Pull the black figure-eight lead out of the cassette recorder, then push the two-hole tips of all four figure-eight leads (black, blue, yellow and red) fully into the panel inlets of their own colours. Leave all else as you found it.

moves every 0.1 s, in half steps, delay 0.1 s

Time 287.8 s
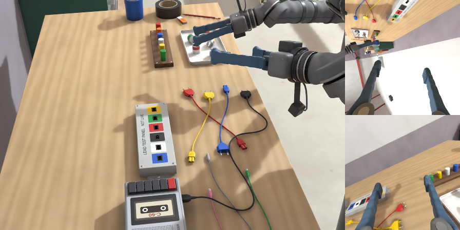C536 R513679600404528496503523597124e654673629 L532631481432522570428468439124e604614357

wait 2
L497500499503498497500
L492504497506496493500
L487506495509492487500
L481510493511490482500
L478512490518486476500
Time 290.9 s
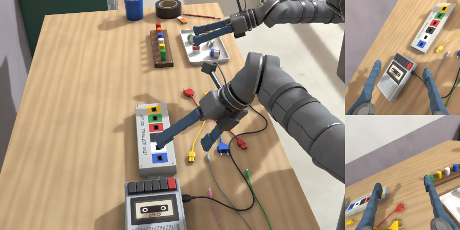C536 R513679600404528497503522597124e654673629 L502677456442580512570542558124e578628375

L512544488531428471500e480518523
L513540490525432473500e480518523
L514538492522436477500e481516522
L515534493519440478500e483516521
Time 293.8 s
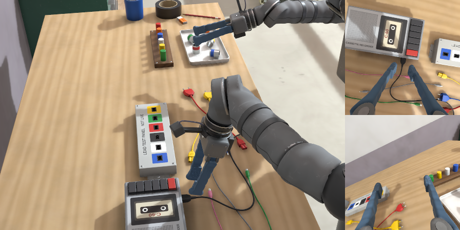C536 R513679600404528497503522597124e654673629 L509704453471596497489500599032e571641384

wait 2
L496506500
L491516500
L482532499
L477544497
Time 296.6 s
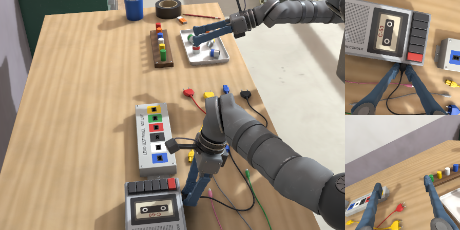C536 R513679600404528497503522597124e654673629 L507715453470595497489500599019e572649385

L531434501
L519402498
L509378496
L503360492e498412492
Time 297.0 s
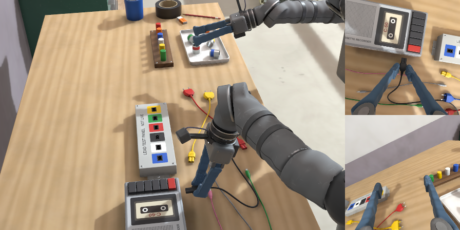C536 R513679600404528496503522597124e654673629 L512703453470595497489500599018e572639382

L500352487e504408494
L502350481
L508354474
L520366462
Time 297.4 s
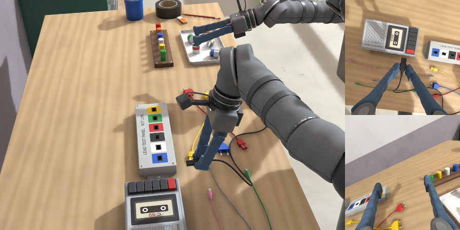C536 R513679600404528497503522597124e654673629 L513678451470595497489500599018e574623380

L537384446
L559416427
L576450412e584478424
L591484401e599506413
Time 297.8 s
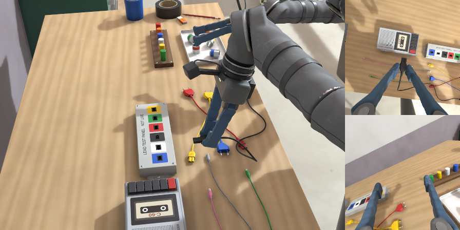C536 R513679600404528496503523597124e654673629 L520659441470595497489500599018e584612371

L597510396
L601526394
L602534396
L595536404
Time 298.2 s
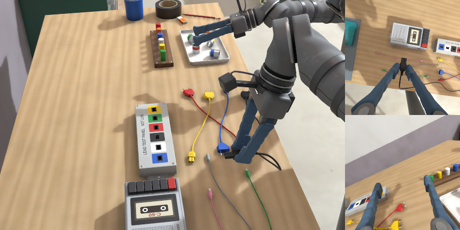C536 R513679600404528496503523597124e654673630 L536660424470595497489500599018e604617356

L584536415
L561528437
L539518460
L519508480
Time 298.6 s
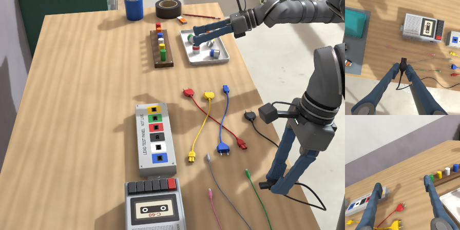C536 R513679600404528496503523597124e654673630 L549666410470595497489500599018e622622349

hold
hold
hold
hold
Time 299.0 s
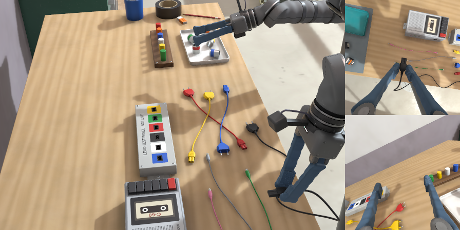C536 R513679600404528497503522597124e654673629 L551666408471596497489500599018e623622349

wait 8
R499502498497500499500
R497506495493500499500
R493512490488502497500
R490518483482502495500
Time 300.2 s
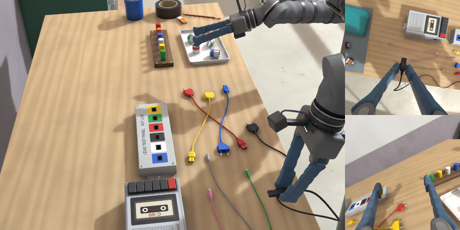C536 R513680599404529496503526597124e653674629 L551666408471596497489500599018e623622349

R487522475475502494500
R483526468470502492500e472530493
R480532461465502492500e468538488
R476536452460500490500e461540487
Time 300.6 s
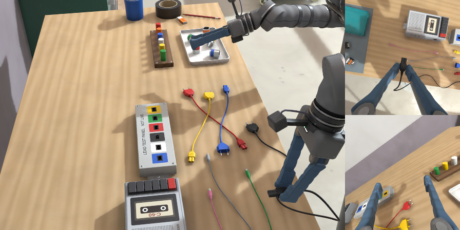C536 R510684594405532492506541591124e649679628 L551666408471596496489500599018e623622349

R473538442454500486500e455540488
R471540432450500483500e446542487
R470540419447498480500e439542486
R469540409446498479500e433542484
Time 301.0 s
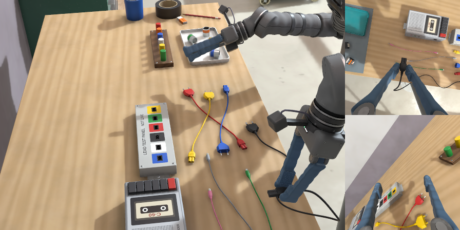C536 R505691583408536483511564576124e640687625 L551666408471596496489500599018e623622349

R470536397444496475500e426540483
R472534385444494473500e419538482
R472530376444492469500e412534481
R476526366445492466500
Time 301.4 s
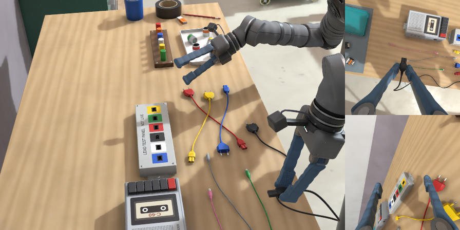C536 R500697564415541467521583551124e627694622 L551666408471596496489500599018e623622349

R480520360446490463500
R488514354449488460500
R494510353454486457500
R500504352459486455500
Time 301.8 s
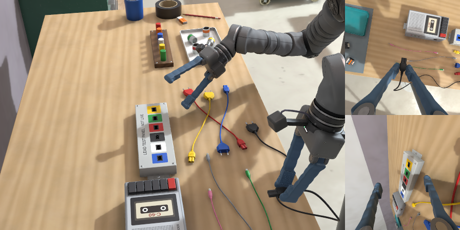C536 R497700540427546449539589526124e610699617 L551666408471596496489501599018e623622349

R508502355465484452500e385494474
R515500361469486451500e385484474
R522500371475486450500e386474477
R529498381482488451500e389468474
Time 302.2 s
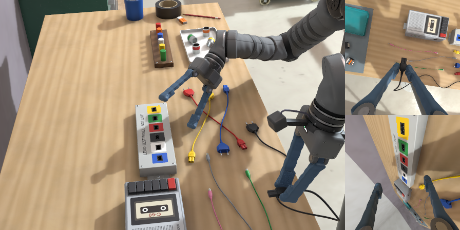C536 R499701515446553435561578513124e590697612 L551666408471596496489501599018e623622349

R532498393490488450500e391460473
R534500407495490452500e393452474
R533502423502494451500e399446476
R533506438508498455500e406440477
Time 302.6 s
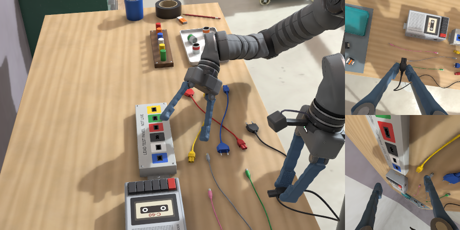C536 R505701498467563430580558514124e572690607 L551666408471596496489500599018e623622349

R531506453511500457500e413436478
R527508468517502459500e418432480
R522506481519506460500e425428481
R518506492522510466500e433426483
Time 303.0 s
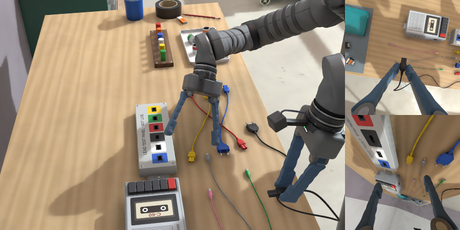C536 R510702492483575436592535516124e558679604 L551666408471596496489500599018e623622349

R514506502523512469500e441426485
R509506511525514473500e448426487
R503504521524516476500e455428488
R500502524525518478500e460432490
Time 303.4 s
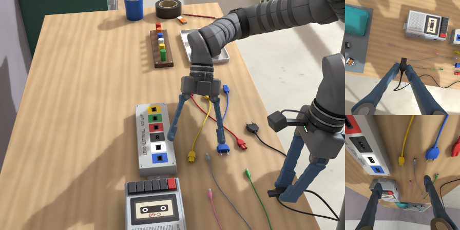C536 R511703493491585448598517512124e549667601 L551666408471596496489500599018e623622349

R498500529524518480500e467434491
R496498530523518483500e472438491
R493496532520518486500e478444495
R493496532519518489500e480450496
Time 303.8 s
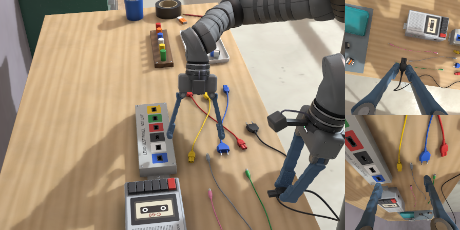C536 R511703498495592461600506502124e544656600 L551666408471596496489500599018e623622349

R491494528516516491500e485454496
R492494526515514493500e488460497
R493494523513512494500e490468498
R495496518509510496500e492476497
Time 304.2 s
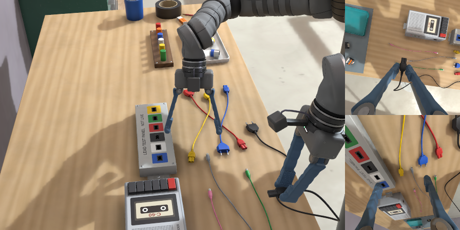C536 R509702503497595470600501493124e541649600 L551666408471596497489500599018e623622349

R497498512507506497500
hold
hold
hold
